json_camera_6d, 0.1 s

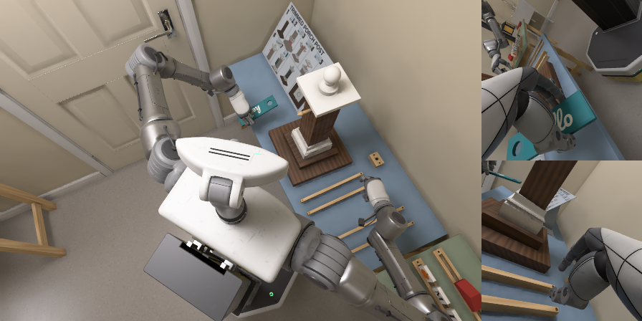R 485 104 1241, 4 -1 100, -10 -100 -1, 18, tips 15 27 134, 16 75 135, 7 47 80, -11 43 71. L 34 -203 1417, 40 19 89, -39 -85 36, 53, tips 13 -16 134, 25 -84 135, 6 -85 135, -11 -46 60. Base. Camera 1997, -8 -36 -93
{"right": {"position": [0.485, 0.104, 1.241], "rotation": [-0.994, 0.099, 0.045, -0.099, -0.995, -0.009], "gripper": 0.018, "thumb": [0.015, 0.027, 0.134], "index": [0.016, 0.075, 0.135], "middle": [0.007, 0.047, 0.080], "ring": [-0.011, 0.043, 0.071]}, "left": {"position": [0.034, -0.203, 1.417], "rotation": [-0.828, 0.492, 0.267, -0.389, -0.849, 0.359], "gripper": 0.053, "thumb": [0.013, -0.016, 0.134], "index": [0.025, -0.084, 0.135], "middle": [0.006, -0.085, 0.135], "ring": [-0.011, -0.046, 0.060]}, "base": [0.000, 0.000, 0.000]}

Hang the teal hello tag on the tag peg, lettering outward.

{"right": {"position": [0.485, 0.104, 1.241], "rotation": [-0.994, 0.099, 0.046, -0.099, -0.995, -0.009], "gripper": 0.017, "thumb": [0.015, 0.028, 0.134], "index": [0.016, 0.075, 0.135], "middle": [0.007, 0.047, 0.080], "ring": [-0.011, 0.043, 0.071]}, "left": {"position": [0.058, -0.180, 1.369], "rotation": [-0.701, 0.525, 0.482, -0.378, -0.848, 0.372], "gripper": 0.038, "thumb": [0.015, -0.033, 0.131], "index": [0.025, -0.075, 0.134], "middle": [0.006, -0.076, 0.133], "ring": [-0.011, -0.046, 0.060]}, "base": [0.000, 0.000, 0.000]}
